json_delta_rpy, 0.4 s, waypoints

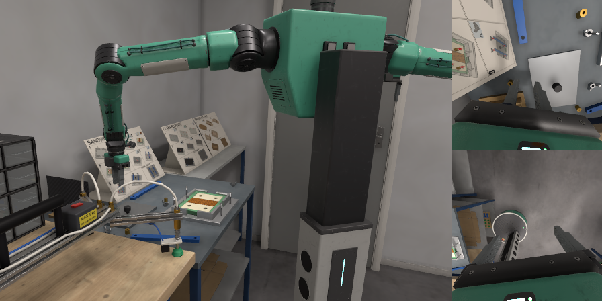R 285 -487 462, 0 0 -100, -35 -94 0, 110. L 421 658 108, 0 -1 -100, -81 -58 1, 30. Base. Camera -882 582 550, 93 -28 -24, -28 -96 2

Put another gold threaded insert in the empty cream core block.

{"right": {"position": {"x": 0.1, "y": 0.4, "z": 0.1}, "rotation": {"roll": 0.0, "pitch": -0.1, "yaw": 0.0}}, "left": {"position": {"x": 7.7, "y": 67.3, "z": -31.5}, "rotation": {"roll": 0.3, "pitch": 0.3, "yaw": 10.6}, "grip": 0.30}}
